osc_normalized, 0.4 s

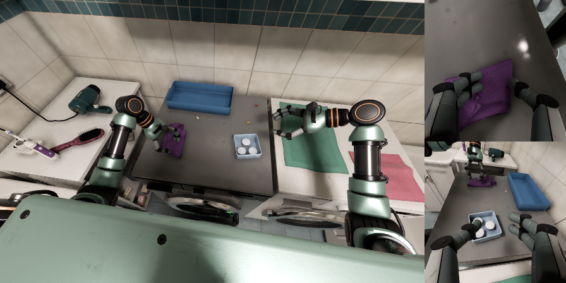R 518 -172 1033, 17 83 -53, 98 -8 19, 46, tips 0 -32 145, 12 30 147, -12 30 147. L 451 238 894, -5 -45 -89, -95 30 -10, 44, tips 0 31 145, 12 -30 147, -12 -30 147. Base. Head 9 57. Camera 124 10 1482, 53 8 -84, 15 -99 0

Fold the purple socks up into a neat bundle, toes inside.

[-0.005, 0.001, 0.003, 0.000, 0.000, 0.000, 0.27, 0.000, 0.000, 0.000, 0.000, 0.000, 0.000, 0.000, 0.000, 0.000, 0.001, -0.002, -0.107, 0.002, 0.017, -0.011, 0.29, 0.000, 0.000, 0.000, 0.000, 0.000, 0.000, 0.000, 0.000, 0.000, 0.000, 0.000, 0.000, 0.000, 0.000]
